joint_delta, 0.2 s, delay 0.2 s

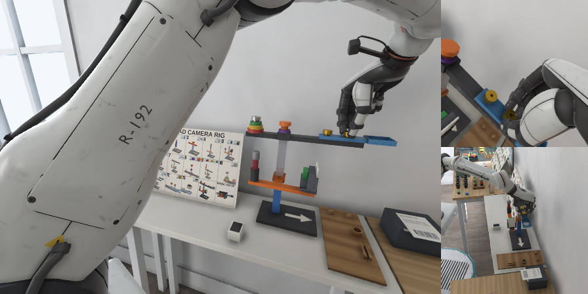R joints 22 30 63 12 79 -86, 745 -135 353, 3 2 -100, 83 55 3, 14, tips 25 46 176, 31 85 178, 6 78 177, -14 59 88, -30 57 80. Torso joints 472. Camera 74 -211 481, 72 62 -31, 65 -76 1

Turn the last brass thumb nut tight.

R500500500500500500504t504497499i500504499m493501500r500500499l500500500
